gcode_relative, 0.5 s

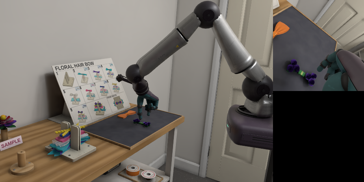R 512 -14 67, 0 0 -100, -34 -94 0, 30, tips 15 16 124, 15 78 125, 6 44 74, -10 40 66, -21 39 59. Base. Camera 246 1155 489, 25 -94 -25, -96 -27 5

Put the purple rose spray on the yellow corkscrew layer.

G91 G1 X-3.5 Y-5.3 Z-13.9 A0.0 B0.0 C-0.6 S30.3
